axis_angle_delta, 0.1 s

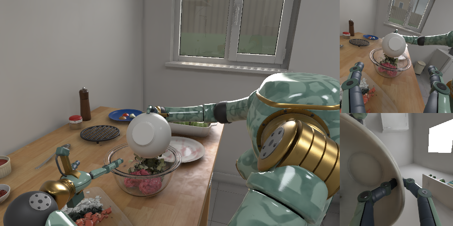R 409 -198 227, -10 94 33, 5 -33 94, 0, tips 0 -3 92, 0 4 94. L 395 124 232, 3 -100 -7, -98 -4 21, 83, tips 0 50 96, 0 -49 97. Camera 132 518 500, 26 -91 -33, -96 -28 3

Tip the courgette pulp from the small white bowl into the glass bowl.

right position: 0.0 -0.3 -0.1; rotation: 0.99 0.10 0.03 2.1; thumb: 0.0 2.9 -2.8; index: 0.0 -3.6 -5.5
left position: 0.0 0.0 0.0
